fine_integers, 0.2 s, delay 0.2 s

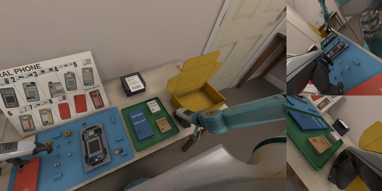R 325 -314 -6, 5 -3 -100, 98 17 4, 1, tips 18 34 106, 19 58 108, 6 43 68. L 382 289 74, 0 0 -100, -10 100 0, 39, tips 15 -10 116, 15 -84 116, 6 -43 74. Base. Head -23 52. Camera 126 -29 587, 57 -24 -78, -39 -92 0
32488,-31386,-649,19897,23614,140,100,1751,3446,10576,1857,5751,10752,636,4342,6847,38199,28893,7354,-1552,31344,10,3919,1500,-955,11552,1502,-8407,11613,611,-4341,7443,0,0,0,-3997,9001

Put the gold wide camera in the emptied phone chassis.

32500,-31413,-151,19799,23695,141,8,1856,3945,10363,1969,5258,10534,636,4345,6454,38208,28854,7333,-1558,31345,31,3940,1461,-974,11478,1497,-8414,11607,613,-4315,7453,15,-7,2,-3991,9001
